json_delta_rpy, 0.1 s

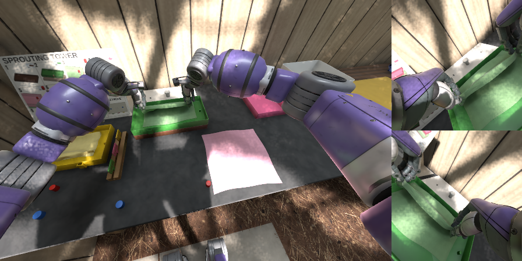R 645 -80 99, -4 0 -100, 99 17 -4, 0, tips 16 43 125, 22 57 127, 4 46 125, -13 47 121. L 646 122 100, -3 0 -100, -99 13 3, 0, tips 18 -47 122, 21 -62 124, 4 -48 126, -13 -51 122. Base. Camera 169 -16 479, 61 -13 -78, -21 -98 0

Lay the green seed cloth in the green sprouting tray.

{"right": {"position": {"x": -2.7, "y": 0.2, "z": -2.8}}, "left": {"position": {"x": -2.1, "y": -0.9, "z": -2.1}, "rotation": {"roll": -0.4, "pitch": 0.4, "yaw": 0.0}}}
